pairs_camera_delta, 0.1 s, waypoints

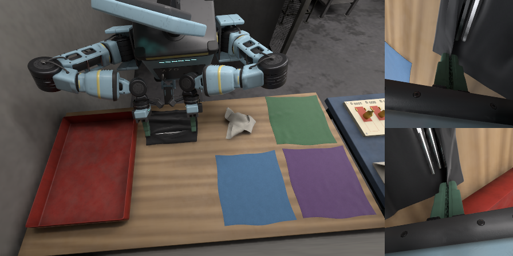R -202 22 825, 9 90 42, 4 42 -91, 3. L 5 1 828, 8 91 41, -5 -40 91, 3. Base. Camera 1597, -4 -51 -86

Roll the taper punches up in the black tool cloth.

R: position x=+1 y=+0 z=+1 rotation rx=-0.5 ry=-0.1 rz=+0.1 grip=+21 | L: position x=+1 y=+0 z=+1 rotation rx=+0.1 ry=+0.0 rz=+0.0 grip=+21 | base forward=+0 left=+0 turn_left=+0.0
